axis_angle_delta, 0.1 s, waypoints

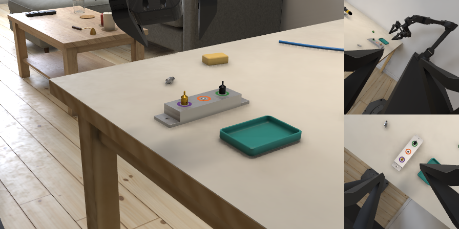R 423 -182 130, 34 28 -90, 83 -53 15, 66. L 241 154 225, 33 -94 -12, -89 -35 29, 66. Camera 132 -674 275, 47 79 -40, 86 -51 0

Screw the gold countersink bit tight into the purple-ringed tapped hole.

right position: -0.1 0.0 0.0; rotation: 0.54 -0.71 0.45 1.0
left position: 0.0 0.0 0.0; rotation: -0.32 -0.32 -0.89 0.2
